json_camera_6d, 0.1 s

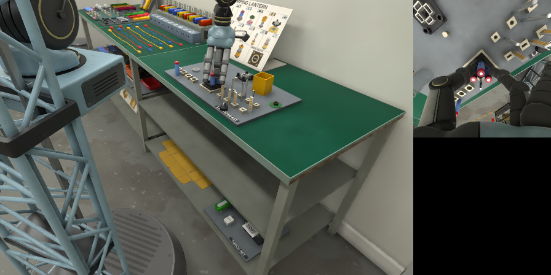R 48 -265 1027, -5 81 59, -18 57 -80, 29, tips 0 -27 176, 30 126 155, 0 25 178, -30 126 155. Camera 1288, 2 -80 -60
{"arm": {"position": [0.048, -0.265, 1.027], "rotation": [0.982, 0.146, -0.121, -0.184, 0.574, -0.798], "gripper": 0.029, "thumb": [0.000, -0.027, 0.176], "index": [0.030, 0.126, 0.155], "middle": [0.000, 0.025, 0.178], "ring": [-0.030, 0.126, 0.155]}}

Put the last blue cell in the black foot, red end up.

{"arm": {"position": [0.048, -0.271, 1.022], "rotation": [0.982, 0.146, -0.121, -0.184, 0.574, -0.798], "gripper": 0.028, "thumb": [0.000, -0.026, 0.176], "index": [0.030, 0.126, 0.155], "middle": [0.000, 0.025, 0.178], "ring": [-0.030, 0.126, 0.155]}}
